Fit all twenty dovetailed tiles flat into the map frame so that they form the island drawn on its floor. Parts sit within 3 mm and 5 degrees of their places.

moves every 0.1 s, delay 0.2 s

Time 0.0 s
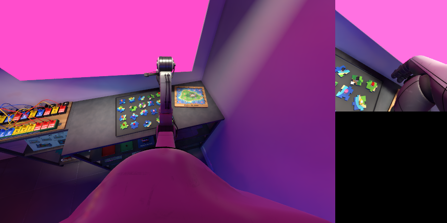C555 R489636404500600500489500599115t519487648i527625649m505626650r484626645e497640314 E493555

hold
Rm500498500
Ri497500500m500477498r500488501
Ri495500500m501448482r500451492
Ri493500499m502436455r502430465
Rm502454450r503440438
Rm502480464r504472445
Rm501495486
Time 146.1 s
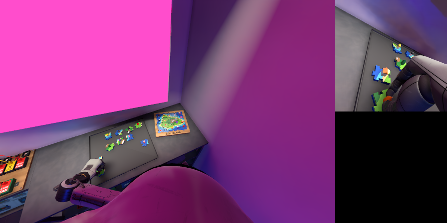C550 R385708301500600504501496600001t519540648i522568650m508552584r486549574e473664250 E509550

R500492500m500500496r500501497
R500486500
R500480500t502511497m500501497r500501497
R500476500
R500477500
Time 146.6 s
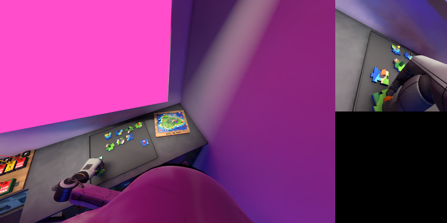C550 R385704301500600504501496600001t519540648i522568650m508552578r486550570e472663250 E509550

R500482500m500501499r500501499
R500490500
hold
hold
hold
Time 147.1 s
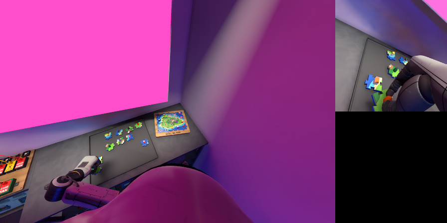C550 R385694301500600504501496600002t519540648i522568650m508554576r486551568e470663251 E509550

hold
R502500502500499500500
R505500505500497500500
R512500513500492500500
R520500522500487500500
R528500531500482500500
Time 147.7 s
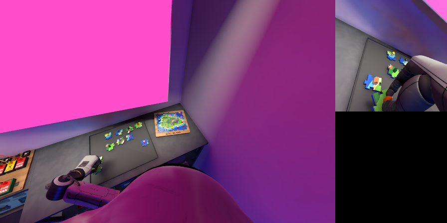C550 R386695302500600504499496600002t519540648i522568650m508554576r486551568e472663251 E509550

R533500537500478500500
R533500537500477500500
R531499534500479500500
R530499533500480500500
R530500533501480500500
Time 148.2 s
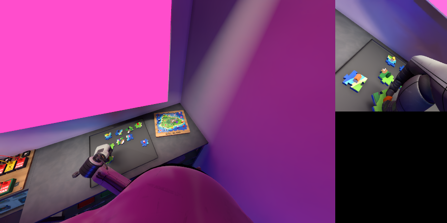C550 R403695321499600503460497592002t519540648i522568650m508554576r486551568e490667251 E509550

R530500533501480500500
R526502530500482499500
R522506525501485499500
R515514517501490500500
R507524507
